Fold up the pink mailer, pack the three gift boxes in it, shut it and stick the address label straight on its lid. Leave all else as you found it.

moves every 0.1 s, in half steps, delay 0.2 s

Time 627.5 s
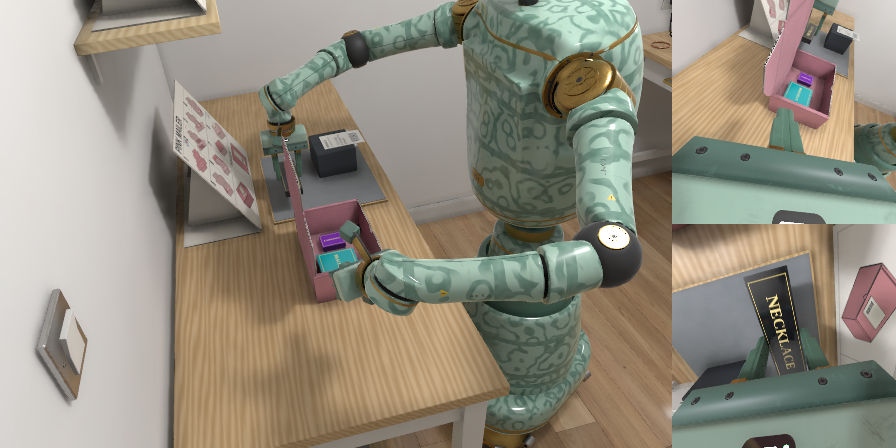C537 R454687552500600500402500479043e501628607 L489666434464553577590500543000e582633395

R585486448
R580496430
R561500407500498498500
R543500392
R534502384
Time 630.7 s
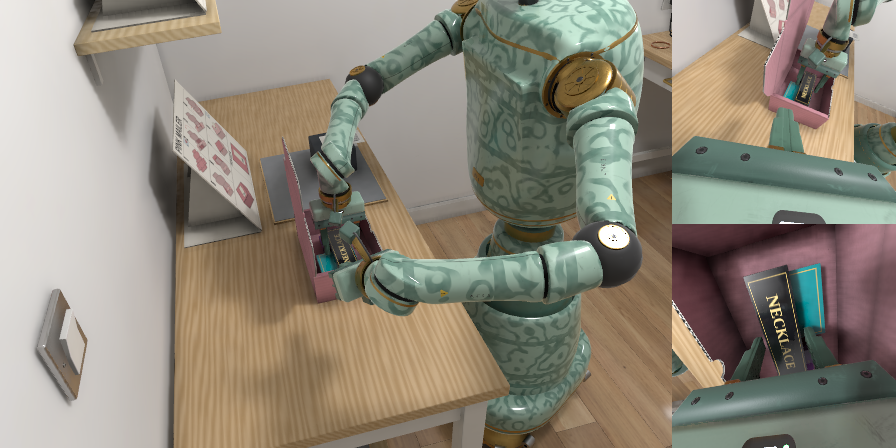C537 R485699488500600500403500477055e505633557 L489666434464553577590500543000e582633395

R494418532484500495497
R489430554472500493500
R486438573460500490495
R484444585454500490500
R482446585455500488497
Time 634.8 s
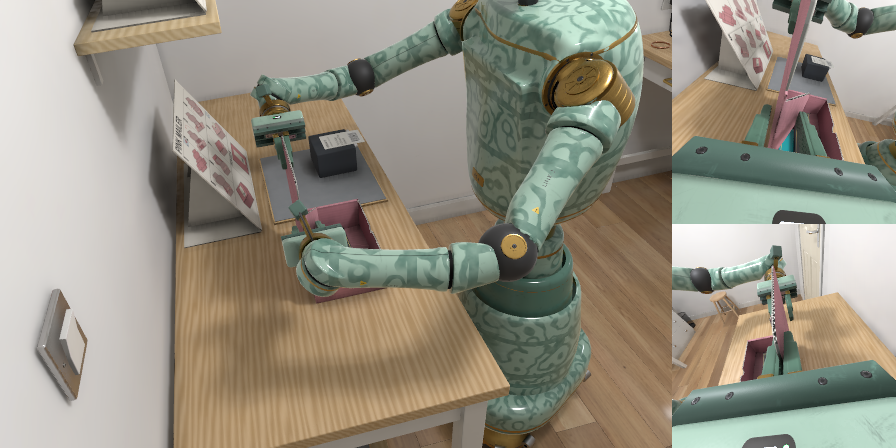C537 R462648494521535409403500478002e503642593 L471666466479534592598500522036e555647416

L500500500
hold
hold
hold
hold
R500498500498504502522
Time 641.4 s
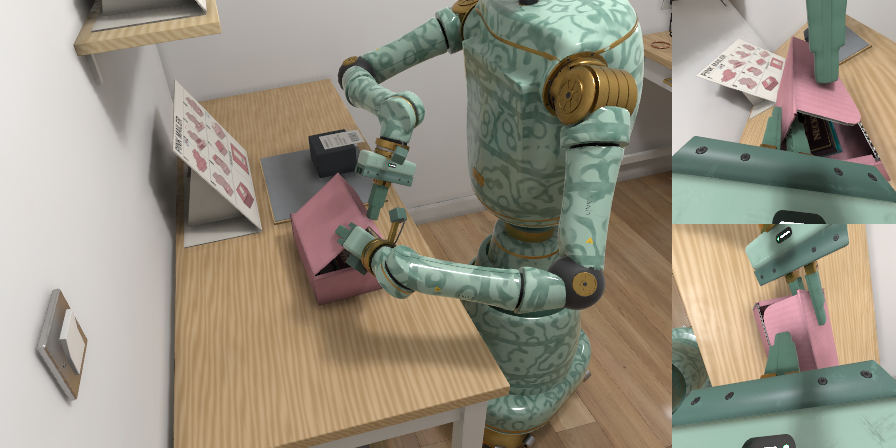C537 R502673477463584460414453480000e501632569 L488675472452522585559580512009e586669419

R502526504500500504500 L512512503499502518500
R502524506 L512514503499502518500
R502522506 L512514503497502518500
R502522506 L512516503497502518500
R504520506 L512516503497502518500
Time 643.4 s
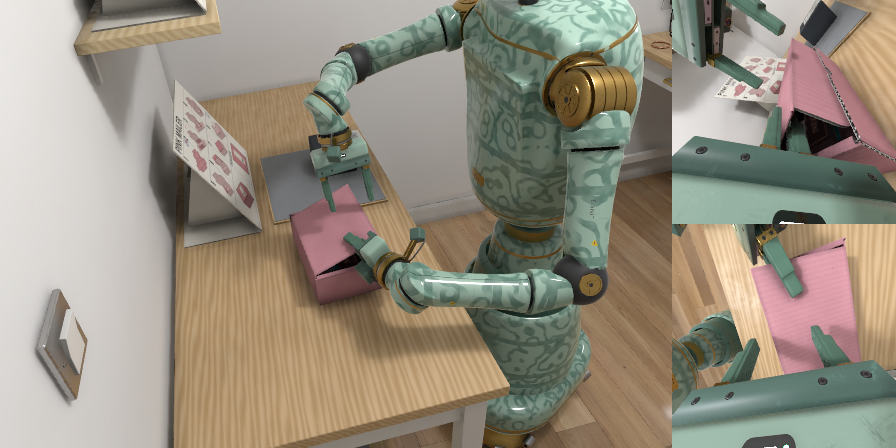C537 R492670488520597484404517477073e499623568 L491681473447512584533594507009e592676428

R482534503509500480500
R498530504504502492500 L502502500502500500513
R502520502
L500498500502500498530
L498492500
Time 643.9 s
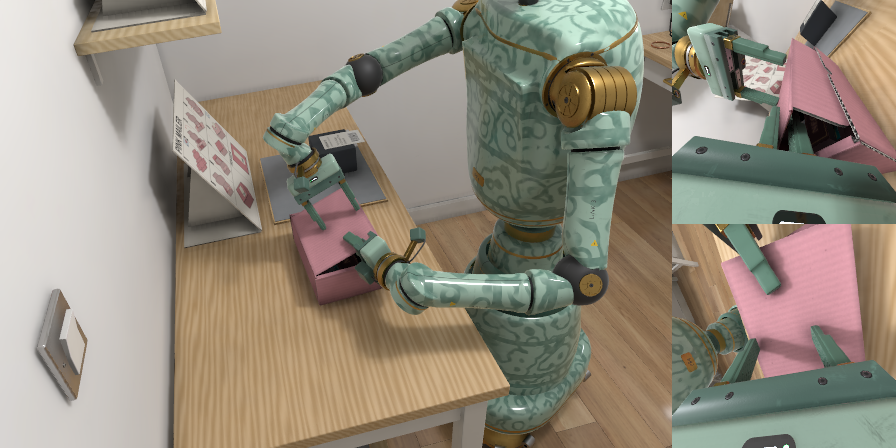C537 R487678488542590492411540479072e504625553 L491681473447512584533594507022e592677428

L500498500
hold
L502498498
L513496481e511490485
R500502502 L524494463e521486473
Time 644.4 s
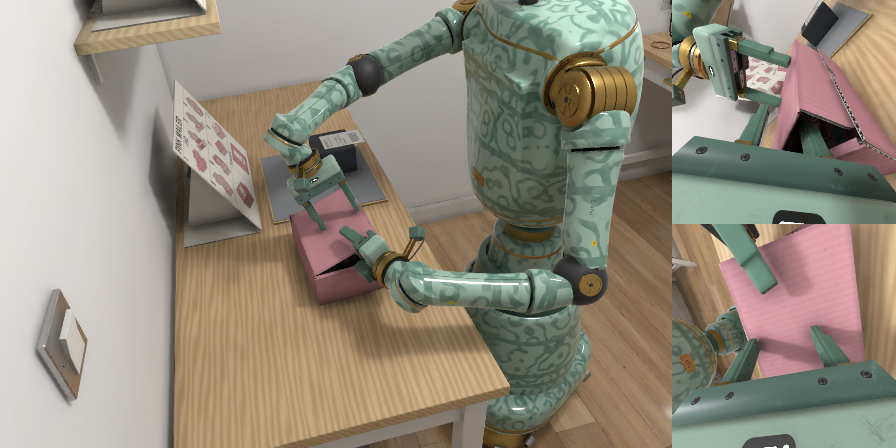C537 R487678488541591492410539480072e504625553 L490680473447512584534594508043e592676428

L528494453
L530494453
L530492455500502502500
L528492457
L528492455
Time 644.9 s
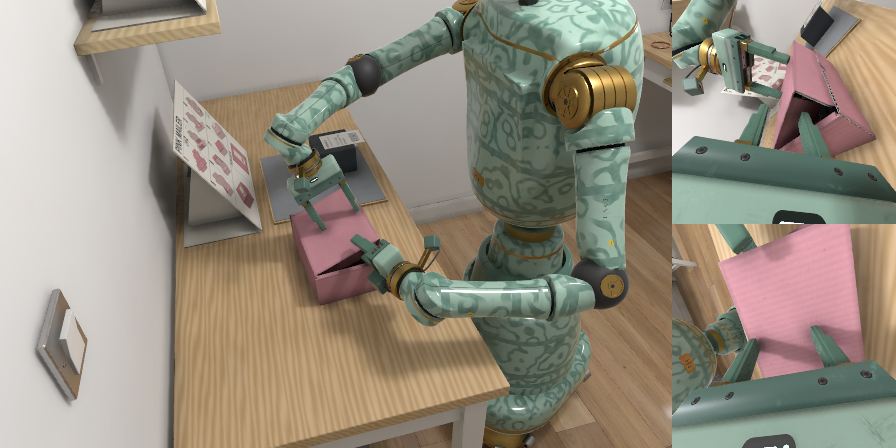C537 R487678488541591492410539479073e504625553 L497678463447512584534594508043e598673422

R500504500500500500500 L524492457498498496493
R502508502498500508500 L502492468495494476500
R506514502495500516500 L479490481492488456493
R506518502495500518500 L469488486491484445500
R506516502495500518500 L469488486489484443492
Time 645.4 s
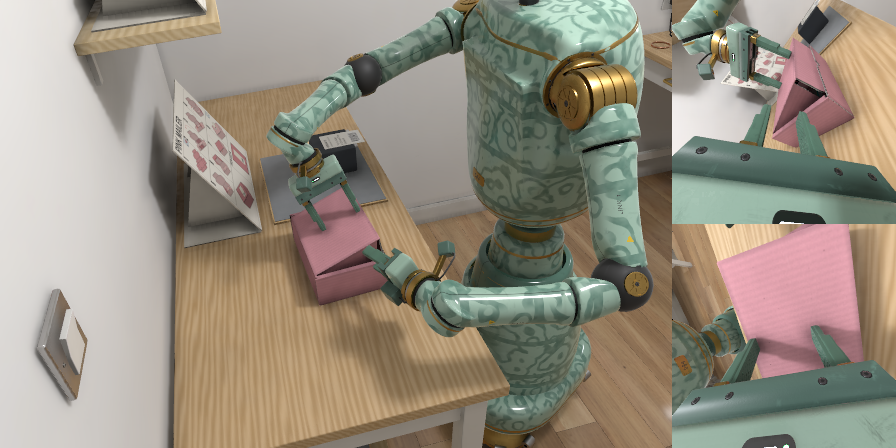C537 R487679488537592491409534479073e504625555 L501676452447520582545589507029e603668415

R506516502495500520500 L471488485489486445500
R504514502495500520500 L473488483489484445493
R504514502495500518500 L473488483489482443500
R504514502495500518500 L475488485491484443494
R502514500495502518500 L477486485491484443500
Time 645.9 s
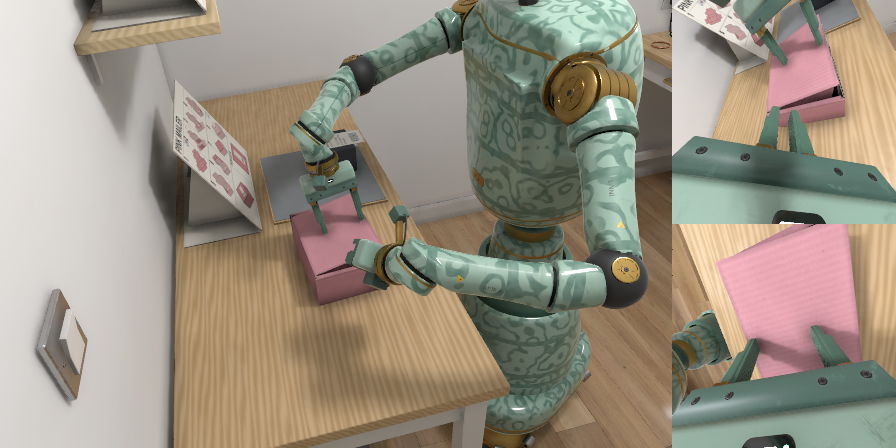C537 R488683488520597487404516477073e501629564 L492674448455555570582556509015e591651401

R502512500497500518500 L477484485489484443493
R502510502497500514500 L477484485489484443500
R502508502498500508500 L479484487490486449500
R502508500 L486488493493492470500
R502506500500500504500 L496494498497496490500
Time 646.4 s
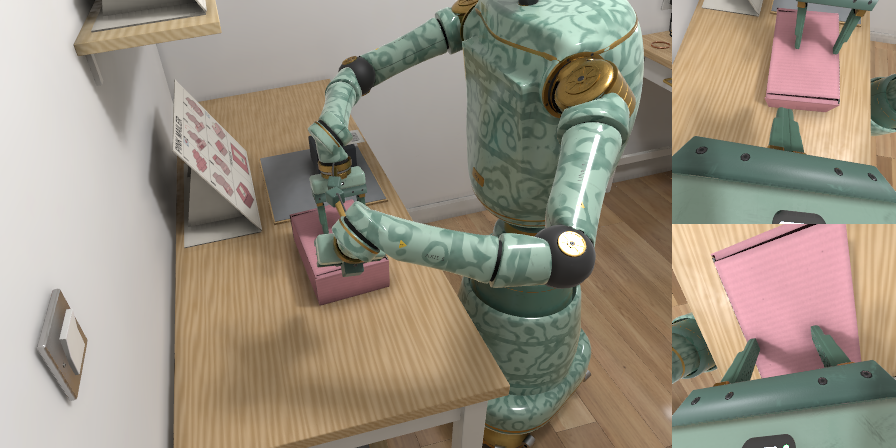C537 R488687488505598483403501478073e501632569 L486670443481579558598508520000e569638401

hold
L502500500
R500500500
hold
hold
R500466500500500500482
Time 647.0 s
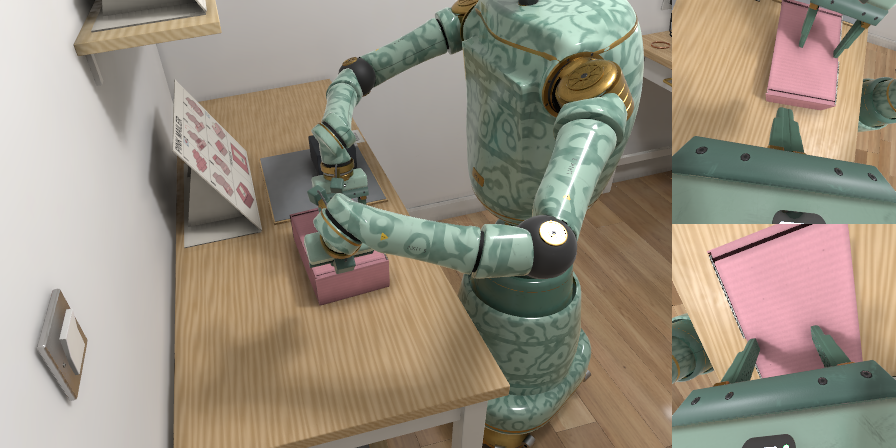C537 R488688488503599483403499478073e501632569 L485669442487582556597500523000e563635403

R500432500500500498477
R502416502
R504418502
R504448500
R502484500
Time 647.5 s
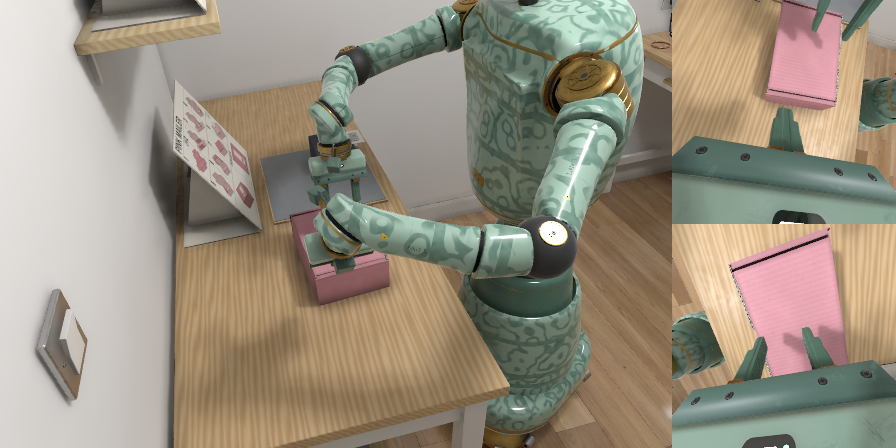C537 R488673488504598483402500478050e499625569 L485669442487582556597500523000e563635403

hold
hold
B500499500
B495494500
B486484500
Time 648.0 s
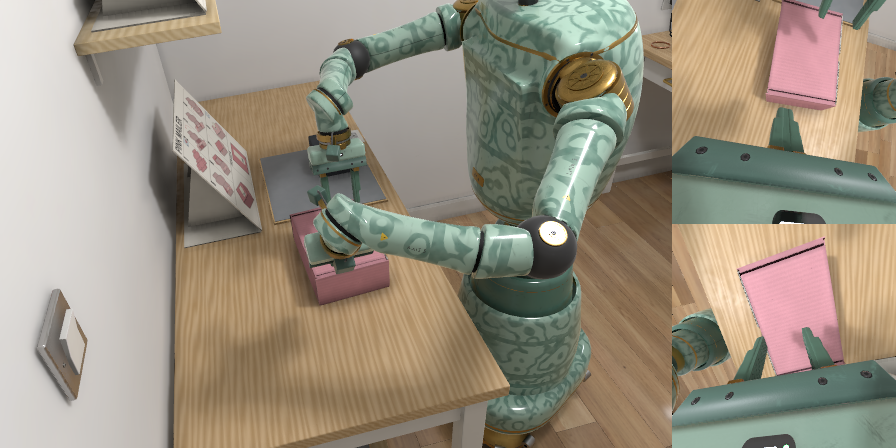C537 R488669488504598483402500478050e498621569 L485669442487582556597500523000e563635403

B478475500
B474468500
B472466500
B474469500
B480477500
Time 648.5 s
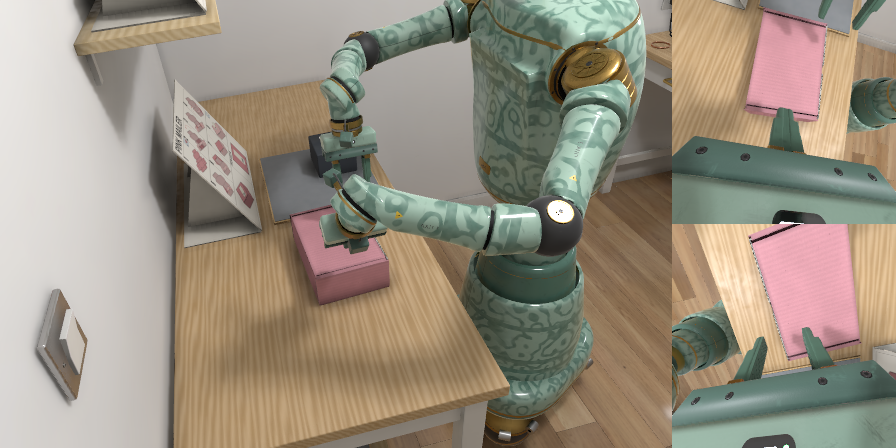C537 R496669503504599483402500478050e504621581 L492669457487582556597500523000e569635415

B488487500
R498500496
hold
hold
hold
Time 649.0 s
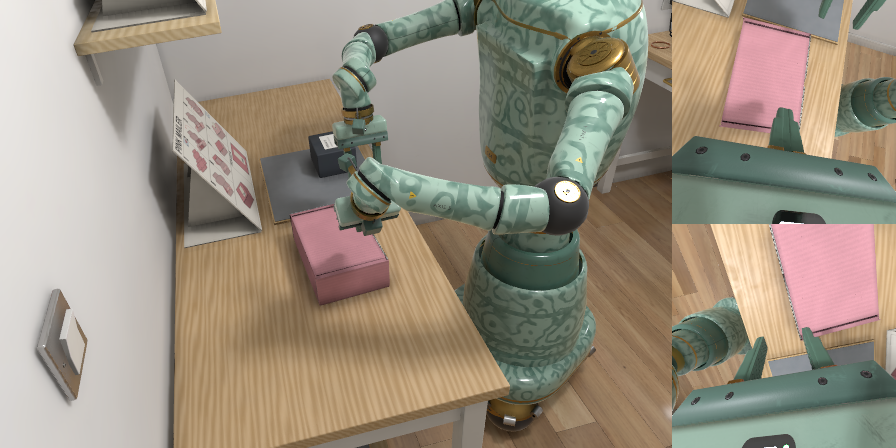C537 R501669512504598483402500478050e511621593 L497669466487582556597500523000e576635427

hold
hold
hold
R504494548481490511500
R507490596463480522500
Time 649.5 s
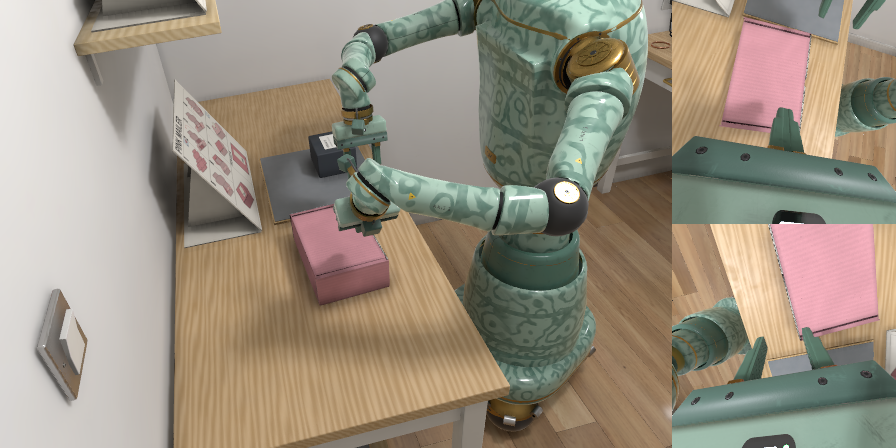C537 R501669512504598483402500478050e511621593 L497669466487582556597500523000e576635427

R508486619457476528500
R508488617458476530500
R509490613460476532500
R508494615460478534500
R508496619460480538500
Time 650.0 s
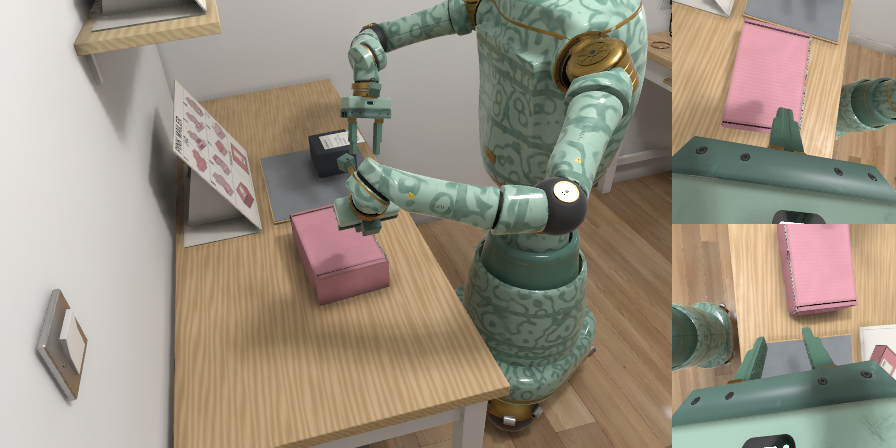C537 R502667538489587451411469465050e515632630 L497669466487582556597500523000e576635427

R508498615462480538500
R509500595468484532500
R506502576475490529500
R505504566477490525495
R503506556481492521500
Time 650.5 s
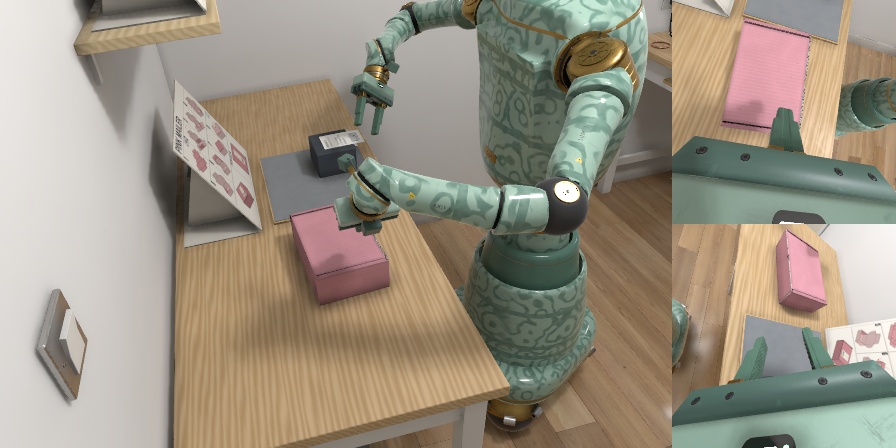C537 R505667566476560424433433468050e546632672 L497669466487582556597500523000e576635427

R500508544487498515500
R498508532491500512500
R501508526491498512500
R501510526493498512500
R501512528494498510500e522502507
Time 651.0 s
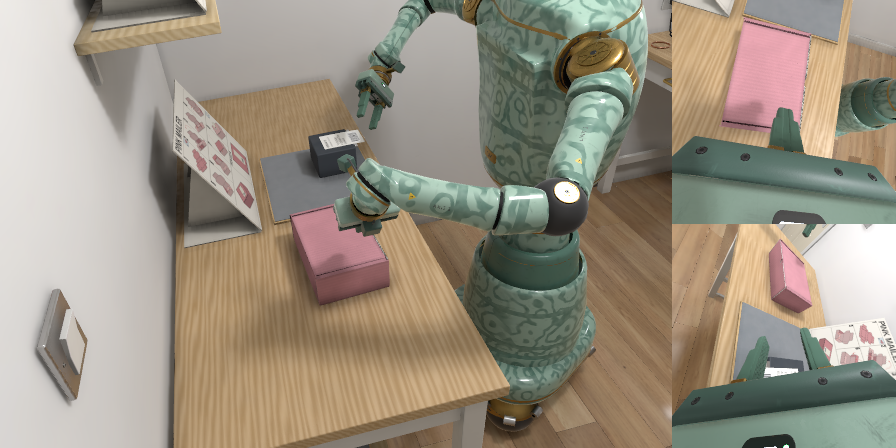C537 R505669579472544415446419476045e560620681 L497669466487582556597500523000e576635427

R503510526494496510500e522508505
R505508524491496512500e528518505
R502512532487496515485e548544504
R502520550485498519500e578576500
R503526562483498523500e597602487
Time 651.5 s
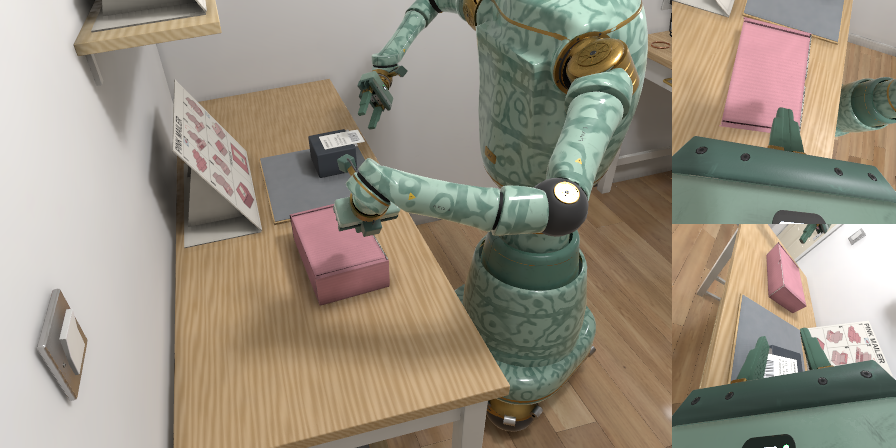C537 R506671586470534411455412482045e566621683 L497669466487582556597500523000e576635427

R505528560483498521500e585600474
R502518532489498511500e547560478
R502506508
hold
hold
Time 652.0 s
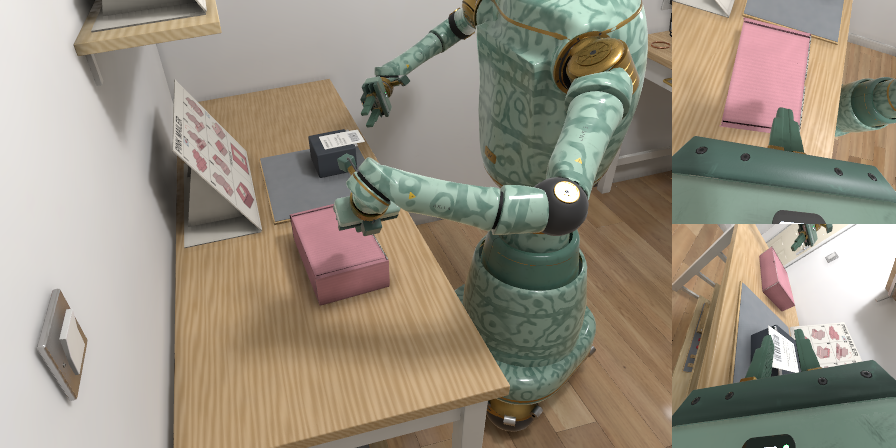C537 R506677598467517407470405493030e585642680 L497669466487582556597500523000e576635427

hold
R500502498500500500497
R496520494e501524488
R492538490e501546476
R487536487e497548474
R481526489e491542474
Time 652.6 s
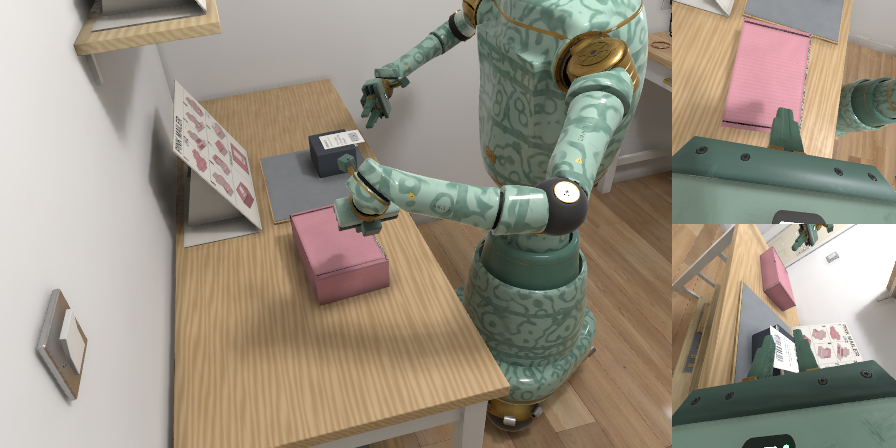C537 R506679598468517407470405493027e585644678 L497669466487582556597500523000e576634427

R470514491e483536475
R466504492e479530479
R478500495e487516487
hold
hold
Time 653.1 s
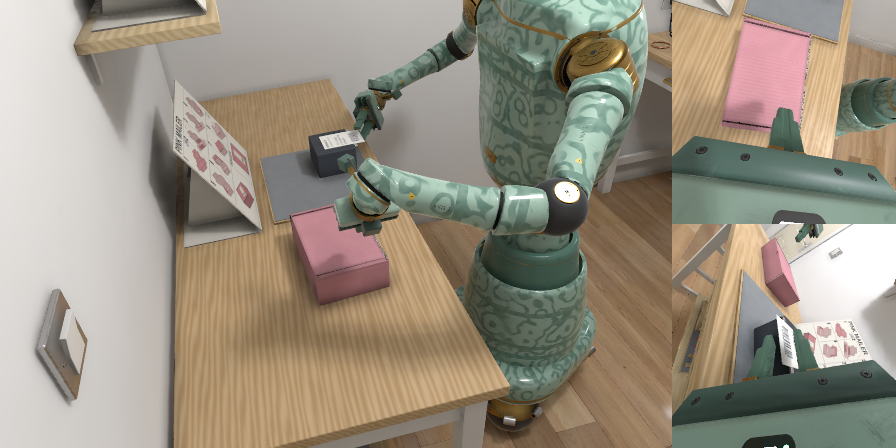C537 R500685594468517407470405493027e582656671 L497669466487582556597500523000e576635427

hold
R500500500500500500473
hold
R502498500
hold
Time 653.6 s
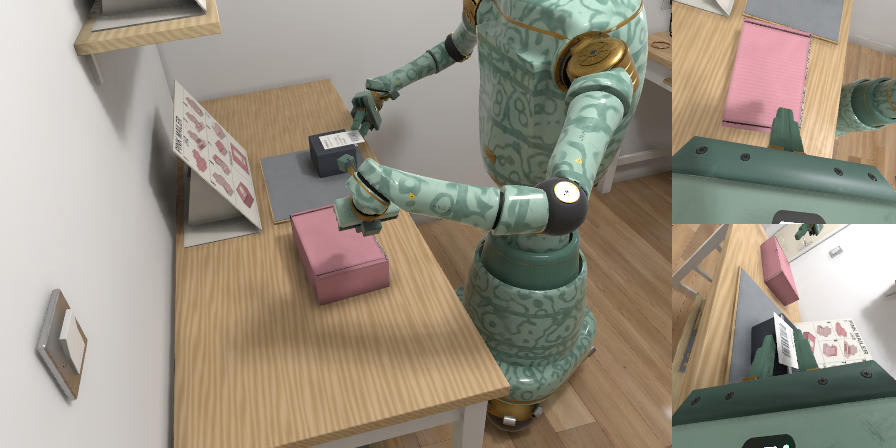C537 R499685594468517407470405493027e582656671 L497669466487582556597500523000e576635427

hold
hold
R500498500
R498488500e500500502
R496478498
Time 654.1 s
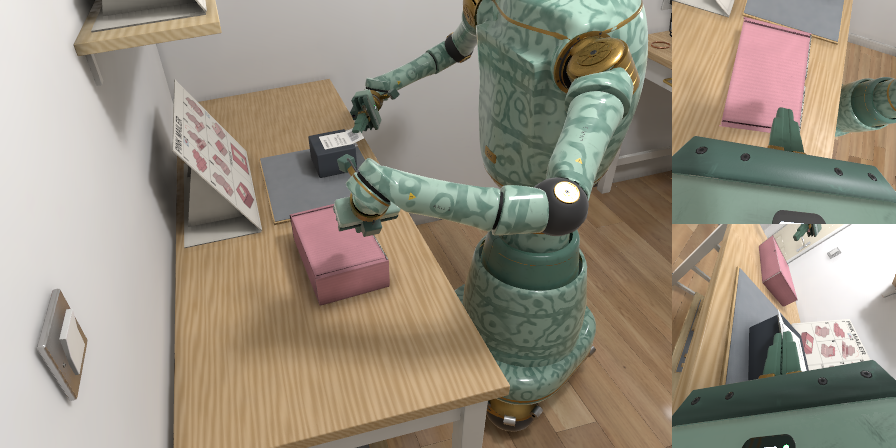C537 R498684594468516407471405493000e582656671 L497669466487582556597500523000e576635427

R494472498e498498502
R494466498e500500498
R496462500e502502498
R496458500e500502498
R496454498e498498500
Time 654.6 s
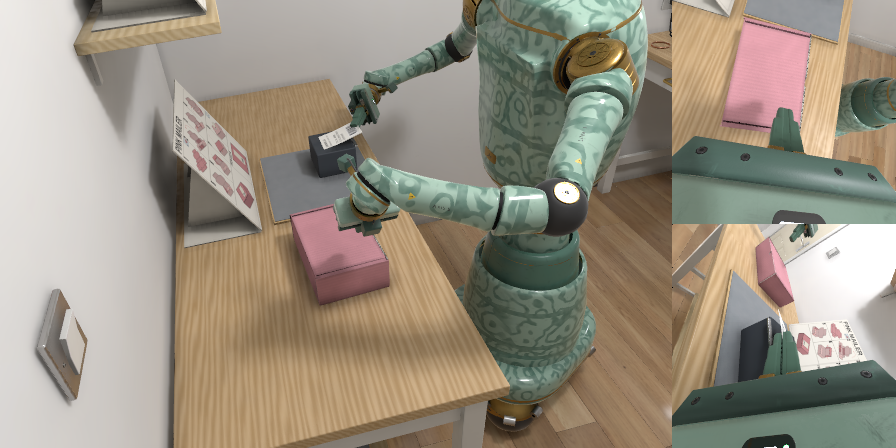C537 R497679594468518407470405493000e581656671 L497669466487582556597500523000e576635427

R494450498
R496452498
R498470500
hold
hold
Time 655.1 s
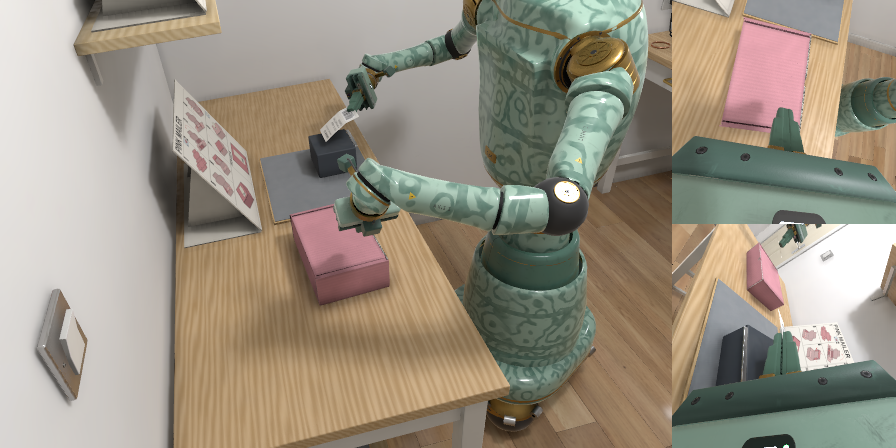C537 R496666593468518407469405492000e580654672 L497669466487582556597500523000e576635427

hold
hold
R496482456500500498500 L486500467500498500500
R490466411500498494500 L471500437500496500500
R489462393500498494500 L464500424500496500500
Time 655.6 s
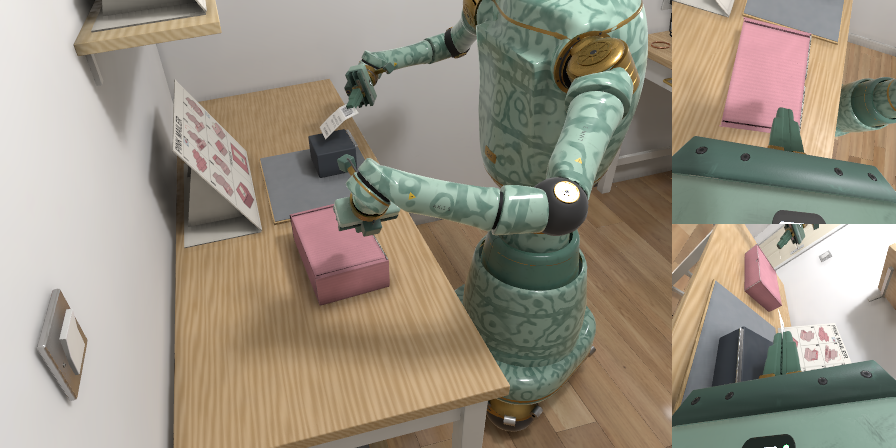C537 R496665593468518407469405493000e580653673 L497669466487582556597500523000e576635427

R489466393502500494500 L464500426500496500500
R491470395502500492500 L465500428500496500500
R491476393500498492500 L467502432500496502500
R489484391500498492500 L480502457
R489490391502498492500 L495500486498498500500
